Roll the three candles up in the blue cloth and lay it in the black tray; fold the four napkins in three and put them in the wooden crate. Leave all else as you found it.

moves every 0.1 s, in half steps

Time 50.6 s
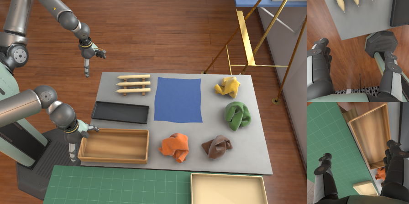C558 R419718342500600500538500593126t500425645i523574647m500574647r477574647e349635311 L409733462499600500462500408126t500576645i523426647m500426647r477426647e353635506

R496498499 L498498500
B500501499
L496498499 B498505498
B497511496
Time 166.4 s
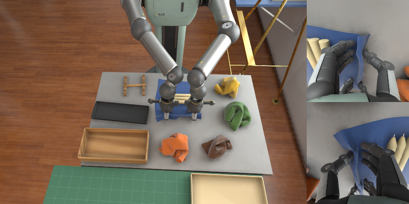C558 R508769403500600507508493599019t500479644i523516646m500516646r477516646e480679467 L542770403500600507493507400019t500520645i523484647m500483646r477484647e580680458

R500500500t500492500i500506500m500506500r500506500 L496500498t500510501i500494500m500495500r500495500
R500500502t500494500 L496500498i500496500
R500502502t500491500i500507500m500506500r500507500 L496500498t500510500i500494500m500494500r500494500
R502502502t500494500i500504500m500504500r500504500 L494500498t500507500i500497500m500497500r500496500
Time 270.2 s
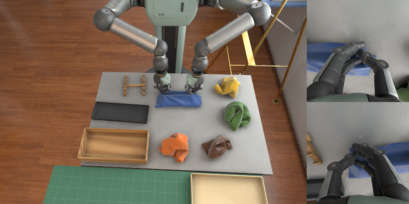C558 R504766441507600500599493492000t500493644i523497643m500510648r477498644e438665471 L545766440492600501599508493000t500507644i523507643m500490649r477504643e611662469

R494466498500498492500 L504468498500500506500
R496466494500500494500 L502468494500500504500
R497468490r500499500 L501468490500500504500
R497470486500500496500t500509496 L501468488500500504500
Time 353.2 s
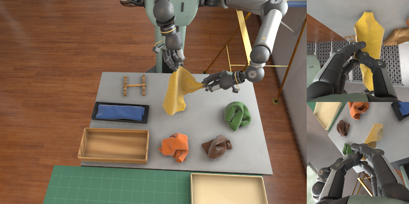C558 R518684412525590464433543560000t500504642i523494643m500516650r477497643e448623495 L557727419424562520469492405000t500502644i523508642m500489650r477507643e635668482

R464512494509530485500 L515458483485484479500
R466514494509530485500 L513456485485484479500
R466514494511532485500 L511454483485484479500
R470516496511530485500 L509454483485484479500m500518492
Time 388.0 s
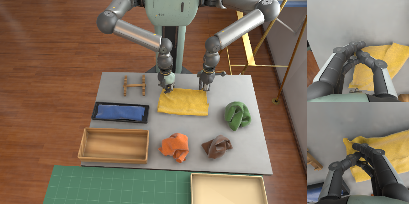C558 R510765441507600498596493472000t500498642i523497644m500509649r477497643e441669469 L562764442500600498494498400000t500504643i523508643m500489650r477503643e623663474

Rt500495502m500494498r500506503
R500498502t500496501r500504502
R500498502500498500500m500495498
R498498504500492500500
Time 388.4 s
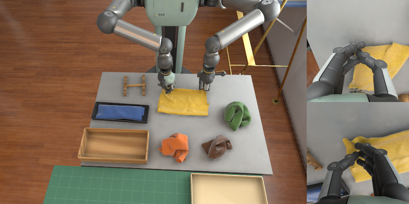C558 R510764441507600498596493473000t500494643i523502646m500508649r477502646e441668469 L562764442500600498494498400000t500504643i523508643m500489650r477503643e623663474

R498498504500486500500
R498496506500478502500t500497500i500503500m500498498r500503500
R498496506498472502500t500496501i500504501m500500499r500504501
R498496508498466502500t500492502i500508501m500505499r500509501
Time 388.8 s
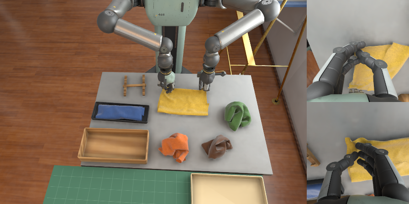C558 R510764442506600499599494488000t500492643i523504646m500508648r477504646e442667469 L562764442500600498494498400000t500504643i523508643m500489650r477503643e623663474

R498496508500464504500t500496501i500505500m500503499r500505500
R498494508500462504500t500494501i500506500m500505499r500506500
R496496508500462504500t500498500i500503500m500502500r500503500
R496496508500462504500t500495500i500505500m500505500r500505500e512484501
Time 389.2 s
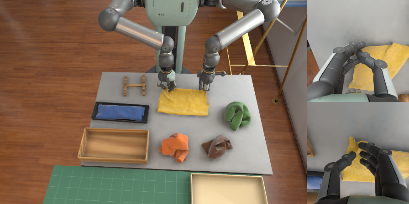C558 R510764443503600500599497516008t500486645i523511646m500512647r477511647e444665470 L562764442500600498494498400000t500504643i523508643m500489650r477503643e623663474

R498496508498462502500t500498500i500503500m500502500r500503500e512480503
R498496508498462502500t500495500i500506500m500505500r500505500e512488501
R496498508500462504500t500498500i500503500m500502500r500503500e510490501
R498498506500464502500t500495500i500505500m500505500r500505500
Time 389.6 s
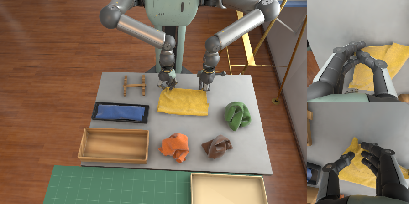C558 R510763445500600500590500544016t500483645i523516646m500516647r477516647e446661470 L562764442500600498494498400000t500504643i523508643m500489650r477503643e623663474

R498500506500464500500t500498500i500502500m500502500r500502500
R498500506500462500500t500495500i500505500m500505500r500505500
R498500504500462500500t500498500i500502500m500502500r500502500
R498500504500462500500t500495500i500505500m500505500r500505500
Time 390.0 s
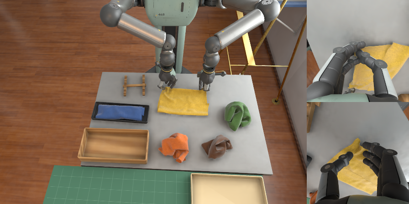C558 R510763445500600500574500567023t500479645i523520646m500520647r477520647e447660471 L562764442500600498494498400000t500504643i523508643m500489650r477503643e623663474

R498500506500462500500t500498500i500502500m500502500r500502500
R498502506500462500500t500495500i500505500m500504500r500505500
R496502506500462498500t500498500i500502500m500502500r500502500
R496502504500462498500t500496500i500504500m500504500r500504500e504488504
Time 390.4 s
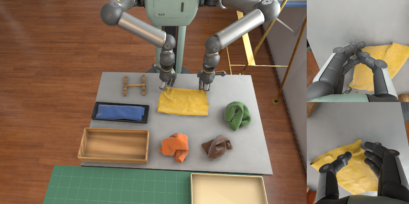C558 R509764446500600500551500586031t500475645i523524646m500524647r477524647e447659471 L562764442500600498494498400000t500504643i523508643m500489650r477503643e623663474

R498502504500462500500t500498500i500501500m500502500r500502500
R498500504498462500500t500497500i500502500m500503500r500503500
R498500506500462500500
R496502504500464500500t500498500i500502500
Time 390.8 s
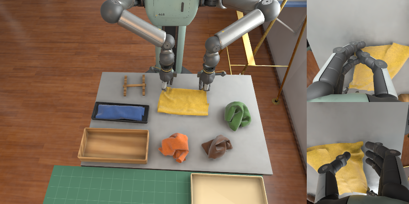C558 R509764447500600500525500597036t500473645i523526646m500527647r477527647e448656472 L562764442500600498494498400000t500504643i523508643m500489650r477503643e623663474

R498502504500464500500t500498500i500502500m500501500r500501500
R498504504500464500500r500501500
R498506504500470500500
R498512504502484500500
